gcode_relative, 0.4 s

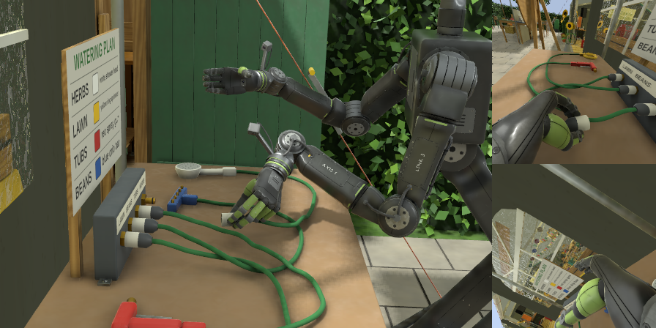R 581 -65 310, -1 99 16, 100 1 -3, 96, tips 15 -12 123, 21 106 124, 4 106 125, -13 107 122, -28 104 102. L 487 345 58, 65 21 -73, 31 -95 0, 23, tips 15 -27 125, 24 -65 126, 7 -65 125, -10 -41 58, -21 -41 53. Camera 265 1732 600, 14 -95 -28, -99 -15 3

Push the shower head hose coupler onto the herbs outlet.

T1 G91 G1 X0.3 Y0.2 Z-0.1
T2 G91 G1 X79.6 Y-22.0 Z12.8 A0.0 B-0.4 C-6.4 S8.0
T2 M100 (thumb) 0.6 -4.2 -1.1
T2 M100 (index) -0.7 2.1 -0.7
T2 M100 (middle) -0.7 2.2 -0.4
T2 M100 (ring) -0.9 -0.7 -0.4
T2 M100 (little) -0.2 -0.6 -1.4
